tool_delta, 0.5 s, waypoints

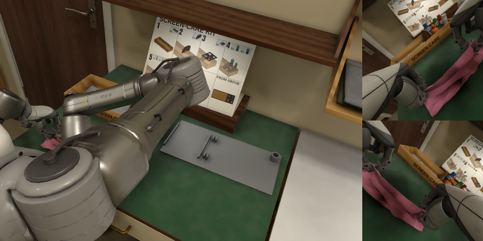R -226 769 690, 0 100 0, 24 0 97, 1, tips 18 44 132, 25 61 134, 7 61 134, -11 47 61. L -404 769 766, 0 100 0, -53 0 -85, 0, tips 18 -45 132, 25 -61 135, 6 -61 134, -11 -46 61. Base. Camera 800, 6 65 76, 100 -9 0

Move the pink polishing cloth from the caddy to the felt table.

R500499505499500500499t499502500i500498500m500499500r500500499 L500501505500500500500t499498500i499501500m500502499r500500499 B500500500
